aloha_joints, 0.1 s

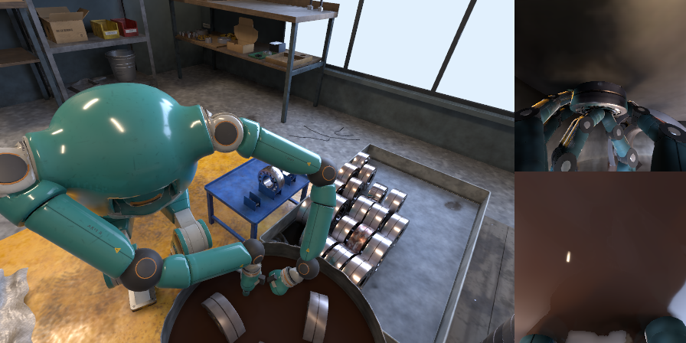R joints 100 -10 -86 53 52 -75 -35, 360 228 224, 1 0 -100, -61 79 -1, 4, tips 0 -10 144, 12 11 147, -12 11 147. L joints 73 74 -81 88 -47 43 -34, 363 239 209, -31 -63 -71, 90 -44 -1, 72, tips 0 43 145, 12 -45 146, -12 -46 147. Torso joints 72. Base. Camera 773 -31 1114, -68 42 -60, 50 87 5
[1.266, 1.291, -1.420, 1.539, -0.823, 0.755, -0.596, 0.57, 0.000, 0.043, 0.145, 0.012, -0.045, 0.146, -0.012, -0.046, 0.147, 1.743, -0.177, -1.495, 0.916, 0.901, -1.311, -0.614, 0.03, 0.000, -0.010, 0.144, 0.012, 0.011, 0.147, -0.012, 0.011, 0.147, 0.072, 0.000, 0.000, 0.000]

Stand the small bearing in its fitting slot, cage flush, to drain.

[1.261, 1.288, -1.414, 1.536, -0.812, 0.763, -0.607, 0.45, 0.000, -0.003, 0.129, 0.012, -0.005, 0.138, -0.012, -0.007, 0.138, 1.682, -0.192, -1.420, 0.881, 0.817, -1.324, -0.152, 0.36, 0.000, -0.036, 0.151, 0.012, 0.022, 0.150, -0.012, 0.032, 0.151, 0.072, 0.000, 0.000, 0.000]
